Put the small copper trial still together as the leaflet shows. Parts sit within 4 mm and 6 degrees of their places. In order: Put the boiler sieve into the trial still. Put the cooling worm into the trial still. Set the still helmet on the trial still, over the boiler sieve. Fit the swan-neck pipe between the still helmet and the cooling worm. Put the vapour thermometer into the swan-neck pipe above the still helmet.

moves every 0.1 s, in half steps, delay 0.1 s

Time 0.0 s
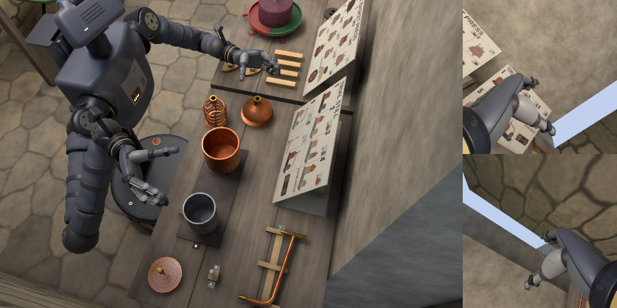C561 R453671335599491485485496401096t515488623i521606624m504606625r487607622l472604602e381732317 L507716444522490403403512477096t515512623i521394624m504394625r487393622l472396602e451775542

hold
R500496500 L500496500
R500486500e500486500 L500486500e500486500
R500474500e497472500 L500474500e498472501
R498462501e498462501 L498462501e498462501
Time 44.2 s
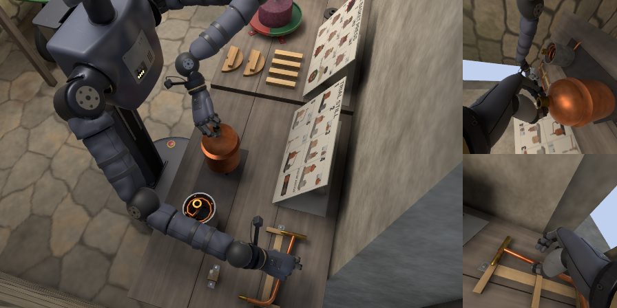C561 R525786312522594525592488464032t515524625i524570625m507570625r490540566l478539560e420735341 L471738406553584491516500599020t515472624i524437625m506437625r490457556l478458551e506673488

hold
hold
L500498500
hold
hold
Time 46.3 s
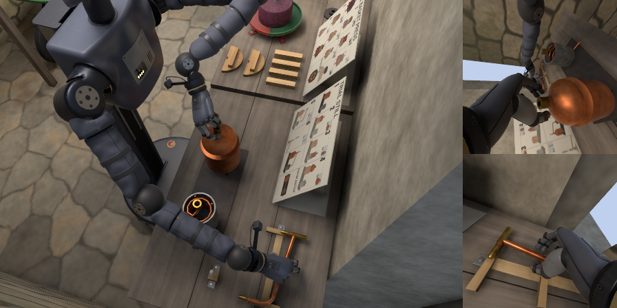C561 R525796312523594525592488462032t515524625i524570625m507570625r490540566l478539560e423736344 L471738406553584491516500599041t515482625i524426625m506426626r490459560l478459554e506673488

Rt500506500m500495500 Lr500499503l501501503
Rt500506500i500496500m500495500 Lr500500502
Rt500505500i500496500m500495500 Lr500500502l500500502
Rt500505500i500496500m500495500
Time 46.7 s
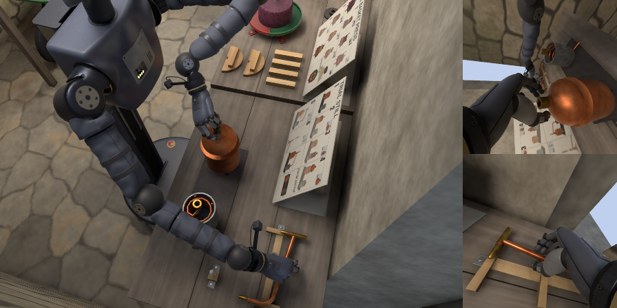C561 R525796312523594525592488462021t515530625i524566625m507565625r490540566l478539560e423736344 L471738406553584491516500599041t515482625i524425625m506425626r490460565l479461558e506673488

Rt500505500i500495500m500495500 Ll500500501
Rt500505500i500495500m500494500
Rt500506500i500495500m500497500
Rt500501499i500495500m500500499
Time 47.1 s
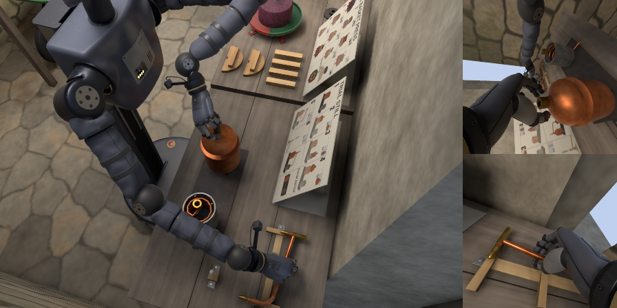C561 R525796312523594525592488462011t515534625i524561626m507560626r490540566l478539560e423736344 L471738406553584491516500599041t515482625i524425625m506425626r490459566l479461559e506673488

Rt500508497i500498499m499495498l501500499
Rt501515494i499495497m499492496r500500497l501501498
Rt502521492i498492496m499490495l501500497
Rt502520493i498492497r500500497l501500497
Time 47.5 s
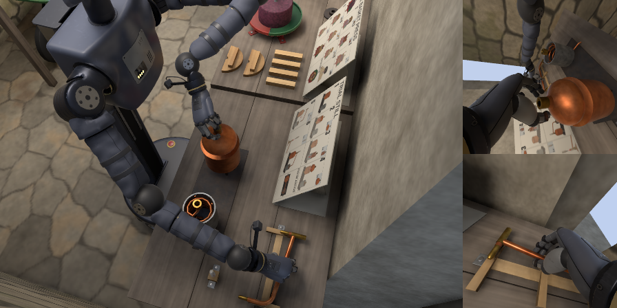C561 R525796312523594525592488462010t515535624i524560625m506559626r490540565l479539559e423736344 L471738406553584491516500599041t515482625i524425625m506425626r490459566l479461559e506673488

Rm500490496r500500497
Rr500500497l500500498
Rr500500497l500500498
hold
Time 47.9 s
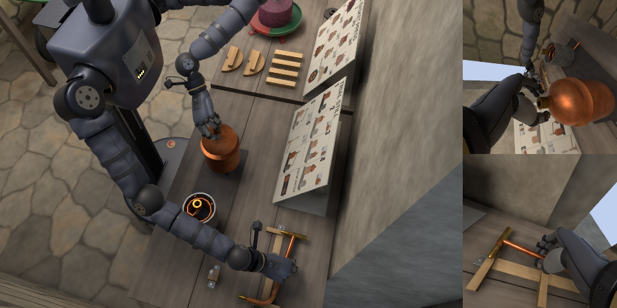C561 R525796312523594525592488462009t515536624i523560625m507559625r490540561l479539555e423736344 L471738406553584491516500599041t515482625i524425625m506425626r490459566l479461559e506673488

R500496500r500501497l500501498 L500498500t500502500i500498500m500498500
R500480500 L499482501
R499464501499500499500 L500466500t500501500
R496456504498500491500r499501498l500501498 L505464503500502500500
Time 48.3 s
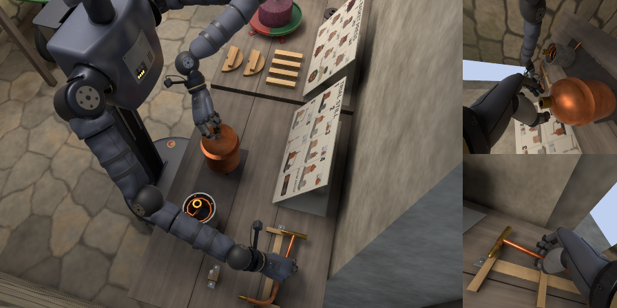C561 R525794312523594525592488462009t515536624i523560625m507559626r490541558l479540553e422736344 L472736406553584491516500599044t515483625i524424625m506424626r490459566l479461559e506672488

R490454506495498483500 L515470508499506499500
R482442516494498476500 L537482521496508496500
R474432525492498470500r500502499l500501499 L557492535493512495500
R465424536491498468500 L572500551493514495500e492496624
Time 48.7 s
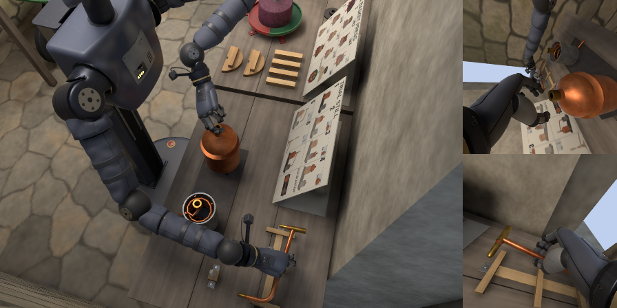C561 R523783314536591522589474463009t515536624i523560625m507559626r490542556l478541551e413740342 L477730408554583487520502598045t515483625i524423625m506424626r490459566l479461559e506667496

R459418544491498465500 L580504566495512497500
R456416550491498463500 L575508575497510497500
R453418550491498463500 L569510581499508496500
R451422551491498465500 L560510589500506497500e449490614
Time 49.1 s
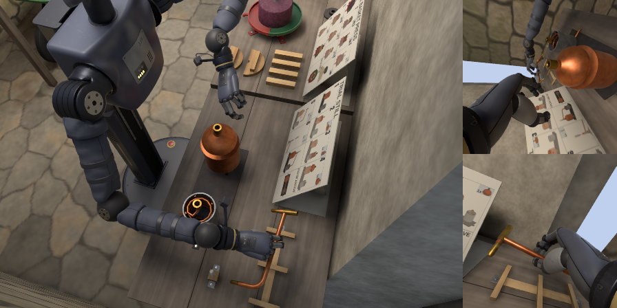C561 R515765323558580516580449467009t515536624i523560625m507559626r490543555l478542550e393747344 L493731422555581480529504596045t515483625i524423625m506424626r490459566l479461559e502667523

R450424552491498465500 L550508592504502499500
R448426556491496465500 L537502590507500499500
R447428558491496465500 L528498580507500499500e444496576
R447432558491498465500 L518496559e454510559
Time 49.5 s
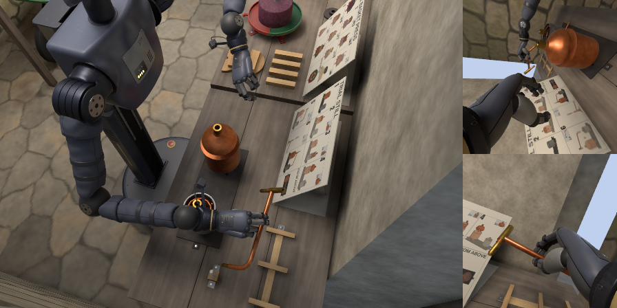C561 R504749334576564511564428473009t516536624i523560625m507558626r490543555l478542550e377749349 L503733442556581481531501595045t515483625i524423625m506424626r490459566l479461559e490664545

R447438560491498465500 L512496540e465514545
R445442562489498464500 L507496520e482510522
R443446566489496464500 L502498506
R442450567491496465500
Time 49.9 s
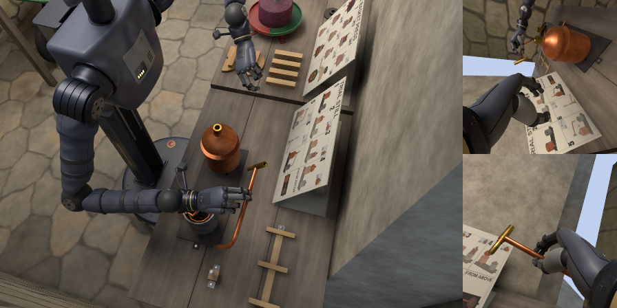C561 R493734347590543508544412479009t516535624i523560625m507558626r490543555l478542550e363749353 L505732449556581481531501595045t515483625i524423625m506424626r490459566l479461559e482667556

R442456570491498465500
R442462573488498465500
R441468579488498465500
R441476581488496465500t499519493
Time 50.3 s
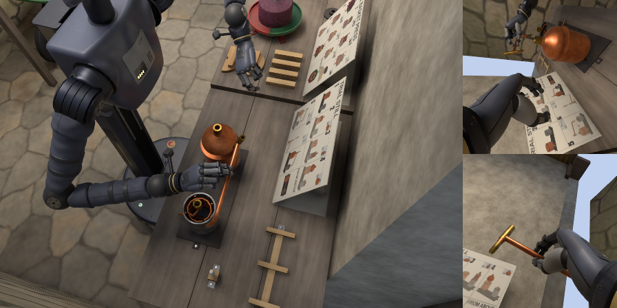C561 R479723365598516507517402488009t516535625i523560625m507558625r490543555l478542550e349743353 L505732449556581482531500595045t515483625i524423625m506424626r490459566l479461559e482667555

R441482579488496465500
R449492572489496470500
R458500564492498475500
R470508548493498480500
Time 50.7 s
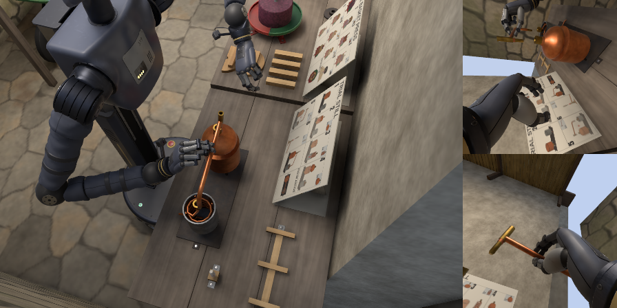C561 R467720380600494507495400495009t516535625i523560625m507558625r490543555l478542550e345742357 L505732449556581482531500595045t515483625i524423625m506424626r490459566l479461559e482667555

R482510531495498486500
R492510515496498493500
hold
hold
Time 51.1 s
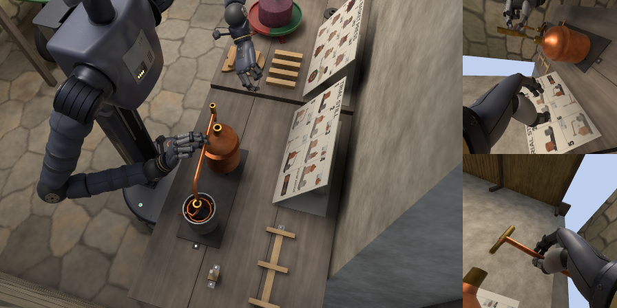C561 R465721384599488508488401498009t516535625i523560625m507558625r490543555l478542550e345743358 L505732449556581482531500595045t515483625i524423625m506424626r490459566l479461559e482667555

hold
R500508500496504501500
R501518499493506501500
R501522499493506501500
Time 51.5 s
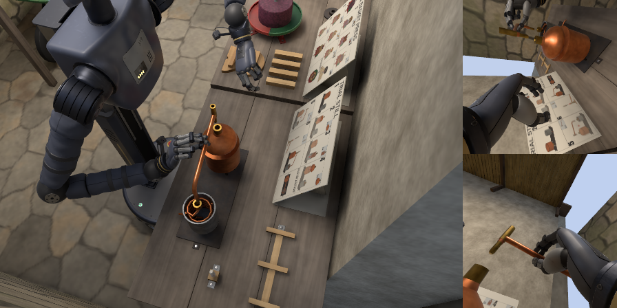C561 R465723384599488506488401501009t516535625i523560625m507558625r490543555l478542550e345743358 L505732449556581482531500595045t515483625i524423625m506424626r490459566l479461559e482667555

R500520500
hold
R500504500
hold
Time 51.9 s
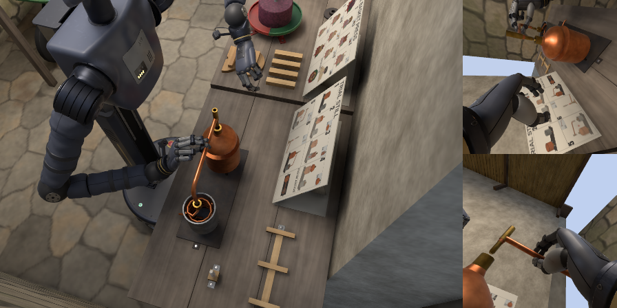C561 R465726384599488505488401502009t516535625i523560625m507558625r490543555l478542550e345743359 L505732449556581482531500595045t515483625i524423625m506424626r490459566l479461559e482667555

Rt498519493m499492496
hold
R499500499
R497502497
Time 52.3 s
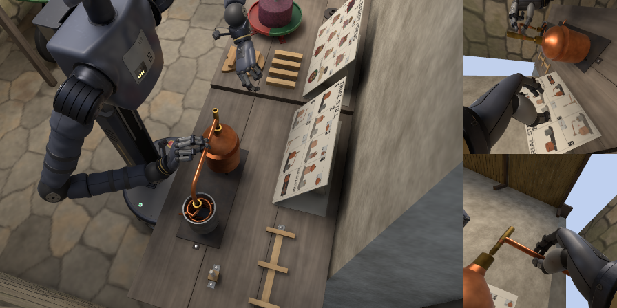C561 R465726383599489505488401502009t515535624i523560625m507558625r490543555l478542550e345743359 L505732449556581482531500595045t515483625i524423625m506424626r490459566l479461559e482667555

R497506497
R499506499497500500500
R500508500
R500508500
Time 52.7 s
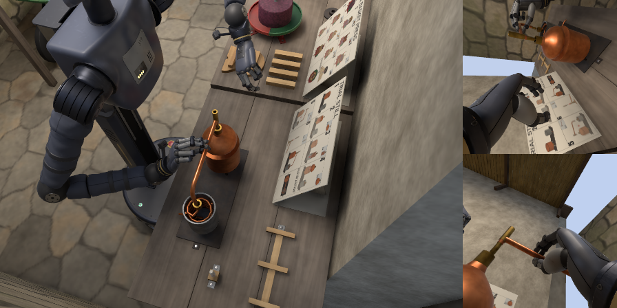C561 R464727383599489506488401503009t515535624i523560625m506558625r490543555l478542550e345743358 L505732449556581482531500595045t515483625i524423625m506424626r490459566l479461559e482667555

R500510500
R499510501
R500510500
R500512500
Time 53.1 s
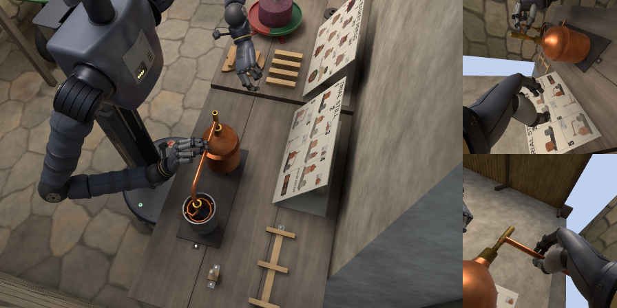C561 R464729383599488506488401503009t515536624i523560625m507558625r490543555l478542550e346744359 L505732449556581482531500595045t515483625i524423625m506424626r490459566l479461559e482667555

R500514497
R499512496
R499498499
hold
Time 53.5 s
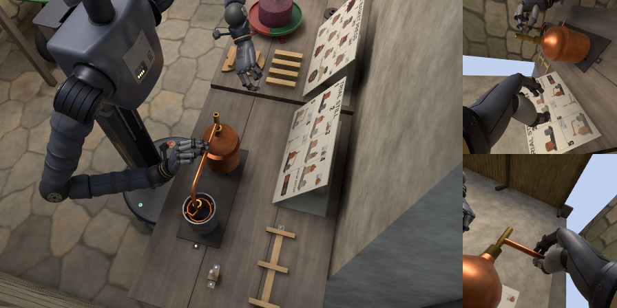C561 R465731384599489506488401503009t515536624i523560625m507559625r490543555l478542550e346744359 L505732449556581482531500595045t515483625i524423625m506424626r490459566l479461559e482667555

hold
hold
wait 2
R499492496
R499484496
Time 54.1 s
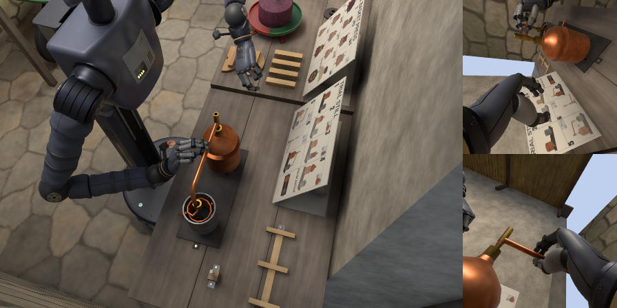C561 R465730383599489506489401503009t515536624i523560625m507559625r490543555l478542550e346744359 L505732449556581482531500595045t515483625i524423625m506424626r490459566l479461559e482667555

R499478499
R499476499
R500478500
R500482500
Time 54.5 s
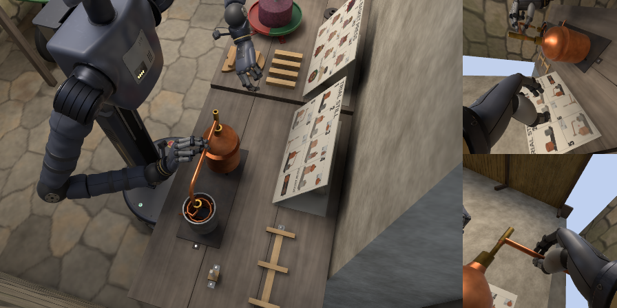C561 R464726383599489506488401503009t515536624i523560625m507558625r490543555l478542550e345743358 L505732449556581482531500595045t515483625i524423625m506424626r490459566l479461559e482667555

R499488501
hold
hold
R500500500
hold
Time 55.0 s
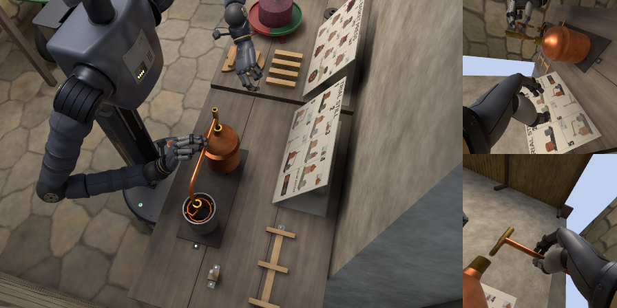C561 R464724383599489506488401503009t515536624i523560625m507558625r490543555l478542550e345743358 L505732449556581482531500595045t515483625i524423625m506424626r490459566l479461559e482667555

R501504501503500500500
R503506500504498499500
R501508499506498498500
R501510499504498499500
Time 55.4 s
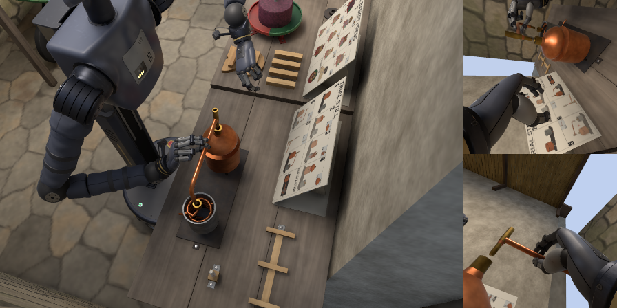C561 R465726383599488506488401500009t515536624i523560625m507558625r490543555l478542550e346744359 L505732449556581482531500595045t515483625i524423625m506424626r490459566l479461559e482667555

R500510500504498499500
R500508500
R500508500
R500510500
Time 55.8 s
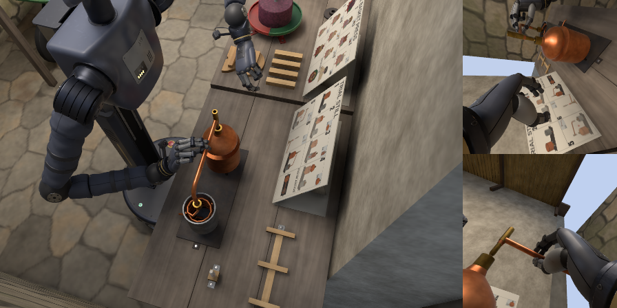C561 R465728383599487507487401498009t515536624i523560625m507558625r490543555l478542550e346744359 L505732449556581482531500595045t515483625i524423625m506424626r490459566l479461559e482667555

R500510500
R500510500t498519493m499492497
R500510500
R500510500
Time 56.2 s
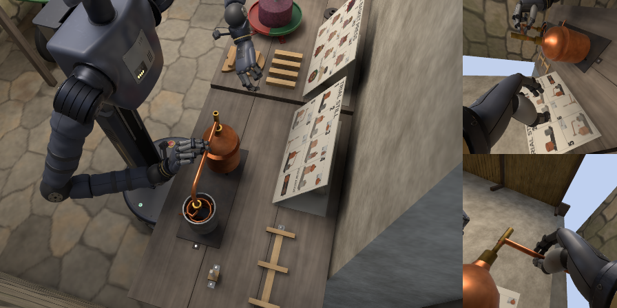C561 R465730383599487507487401498009t515536624i523560625m506559625r490543555l478542550e347745359 L505732449556581482531500595045t515483625i524423625m506424626r490459566l479461559e482667555

R499510499
R499510499
R500510500
R500510500
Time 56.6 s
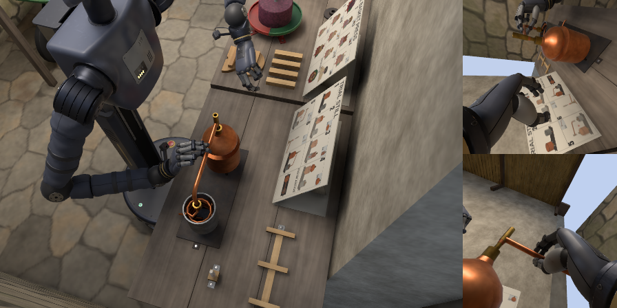C561 R465732383599487507487401498009t515536624i523560625m506558625r490543555l478542550e347745360 L505732449556581482531500595045t515483625i524423625m506424626r490459566l479461559e482667555

R500510500
R500510500
hold
R499504499
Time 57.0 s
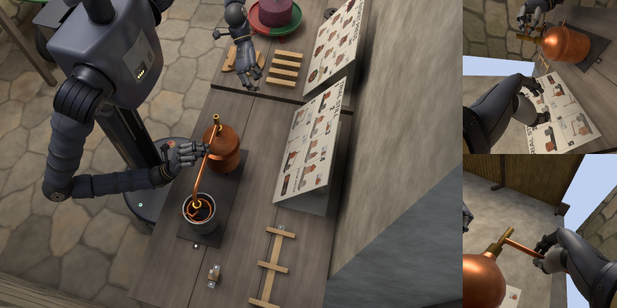C561 R465734383599487507487401498009t515536624i523560625m506559626r490543555l478542550e347745360 L505732449556581482531500595045t515483625i524423625m506424626r490459566l479461559e482667555

hold
hold
R500500500
Rt498517494i499490497m500490496
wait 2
Rt498515494i499492497m499492496
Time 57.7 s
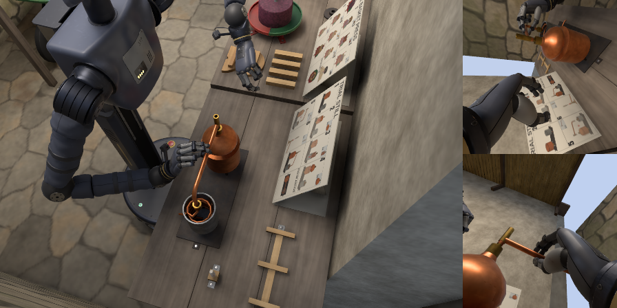C561 R465734383599487507487401498010t515536624i524561625m506559626r490543555l478542550e347745360 L505732449556581482531500595045t515483625i524423625m506424626r490459566l479461559e482667555

Rt499506498i500497499m500497499
Rt500499500i500501500m500501500
Rt500498500i500502500m500502500
Rt500497500i500503500m500503500
Rt500496500i500504500m500504500
Rt500492500i500507500m500507499r500498504l500499503
Ri500504500r500499503
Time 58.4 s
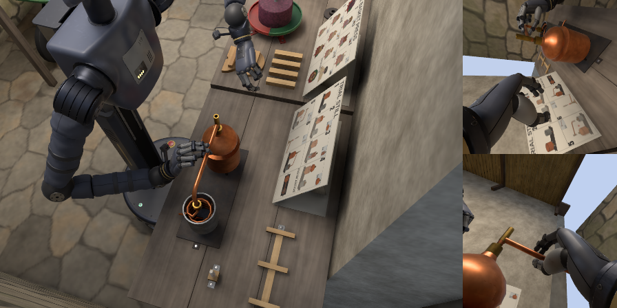C561 R465734383599487507487401498016t515532625i524564625m506563626r490543555l478542550e347745360 L505732449556581482531500595045t515483625i524423625m506424626r490459566l479461559e482667555

Ri500501500r500498506l501498506
Rm500501500r500499504l501499503
R499500499t500498500i500501500m500501500
R487502498t500491500i500509500m500509500r500500502l500500502
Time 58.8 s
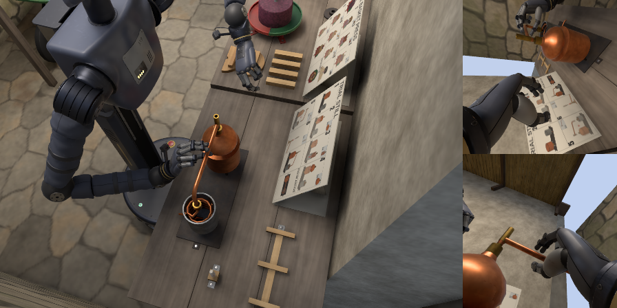C561 R465734383599487507487401498027t515526624i524568625m506568625r490541562l478540556e347745360 L505732449556581482531500595045t515483625i524423625m506424626r490459566l479461559e482667555

R470506497r500500502
R455508497m500506500r500500502
R446508497r500500502l500500502
R452506497r500500502
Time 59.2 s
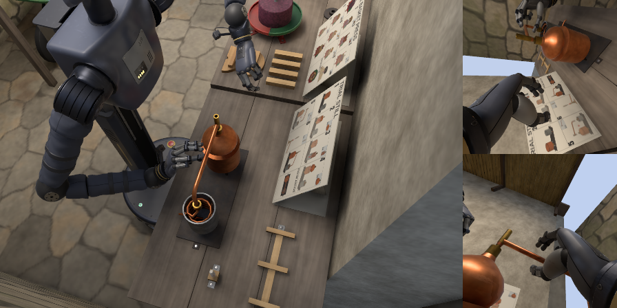C561 R458735383599487507487401498044t514518624i524577625m506577625r490541564l478540558e341740359 L505732449556581482531500595045t515483625i524423625m506424626r490459566l479461559e482667555

R465504499l501500501
R480502499
hold
hold
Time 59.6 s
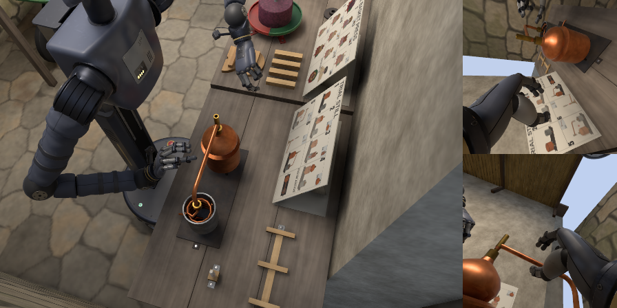C561 R451736382599487507487401498045t514517624i524577625m506577625r490541566l479540559e337737358 L505732449556581482531500595045t515483625i524423625m506424626r490459566l479461559e482667555

hold
Rt500498501i499503501m500497499
Rt500490501i497512501m499484491
Rt500480500i495520500m499472474
Rt501476498i495521498m500472457
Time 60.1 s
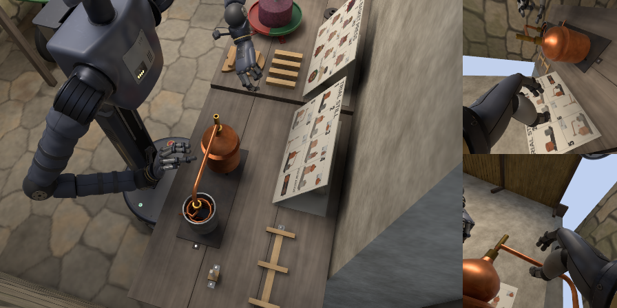C561 R451736382599487507487401498050t514511625i522585627m505565619r490541566l479540559e338737358 L505732449556581482531500595045t515483625i524423625m506424626r490459566l479461559e482667555

Rt501481497i494516497m502484464
Rm501495482
Rt500496499m500499494
Rm500501495
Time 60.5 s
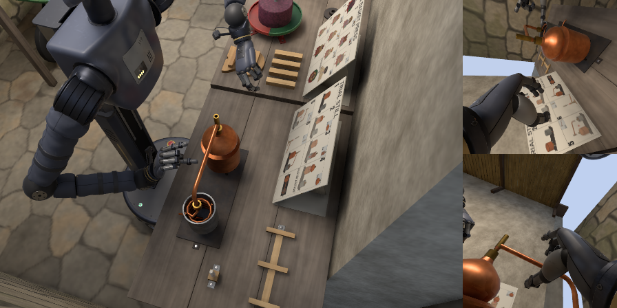C561 R451736382599487507487401498070t515489623i516605624m506543579r490541566l479540559e338737358 L505732449556581482531500595045t515483625i524423625m506424626r490459566l479461559e482667555

Rm500501496
hold
hold
R493502483498504507500t500504501i500496501
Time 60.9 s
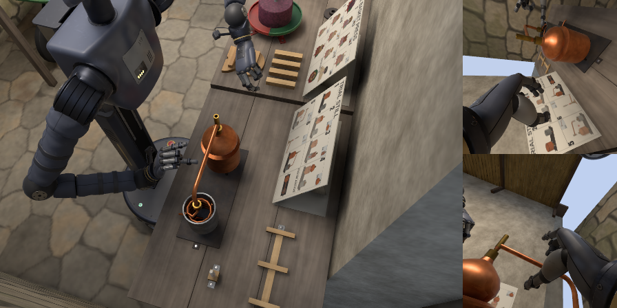C561 R451736382599487507487401498072t515488623i515606624m506544574r490541566l479540559e338737358 L505732449556581482531500595045t515483625i524423625m506424626r490459566l479461559e482667555

R487506464493510514500t500516502i500484502
R480508451492518518500t500517501i500483501
R478508445490524519500t500513500i500487500
R476508446490528519500t500511500i500489500
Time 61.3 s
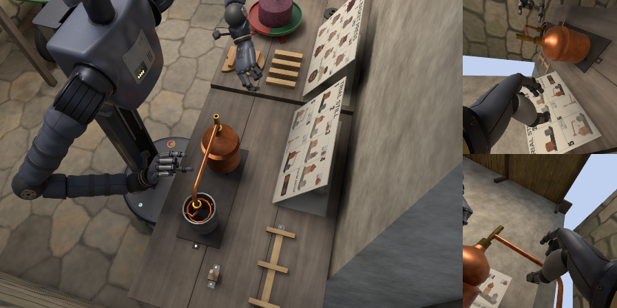C561 R448738374600497498497400503048t515503624i515589625m506544574r490541566l479540559e333732357 L505732449556581482531500595045t515483625i524423625m506424626r490459566l479461559e482667555

R479510449490532519500t500514500i500487500
R485512452492532518500t500514500i500488500
R487514452492532518500t500511500i500489500
R489514454492532518500t500508500i500495500e478494541
